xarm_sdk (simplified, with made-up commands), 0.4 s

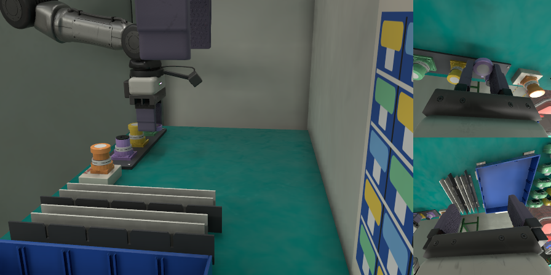R 385 -229 280, 0 0 -100, 0 -100 0, 94. L 208 244 76, 0 0 -100, 1 -100 0, 35. Base. Camera 467 -595 302, -15 95 -29, 99 16 -1
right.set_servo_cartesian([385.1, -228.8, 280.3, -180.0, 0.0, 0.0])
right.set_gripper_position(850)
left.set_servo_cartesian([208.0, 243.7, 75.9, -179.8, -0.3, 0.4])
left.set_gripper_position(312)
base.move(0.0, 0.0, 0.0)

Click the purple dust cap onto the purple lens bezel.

left.set_servo_cartesian([151.9, 212.0, 75.1, -179.8, -0.2, 0.3])
left.set_gripper_position(228)
base.move(-0.1, 0.0, 0.0)
